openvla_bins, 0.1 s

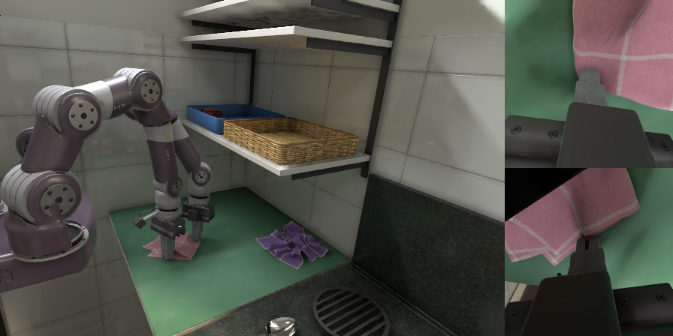R -255 257 910, -9 95 29, 83 23 -51, 2. L -186 232 1011, -11 96 27, -96 -17 23, 0. Base. Camera 1415, 6 -94 -33

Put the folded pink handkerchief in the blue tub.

132 129 125 129 119 125 13 128 128 128 128 128 128 0 128 128 128
